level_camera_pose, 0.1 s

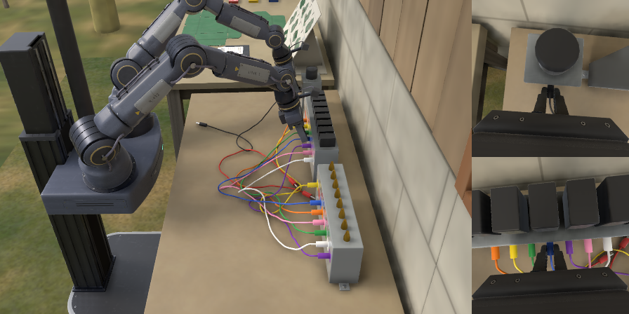R 180 862 1283, 36 93 -1, -3 0 -100, 12. L 189 862 1611, 36 93 -1, -3 0 -100, 12. Base. Camera 1741, -3 59 81, 100 4 0
R545715571536593499497500400012 L547715653536593499497500400012 B500500500

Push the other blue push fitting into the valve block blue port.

R545716571536593499497500400000 L547716653536593499497500400000
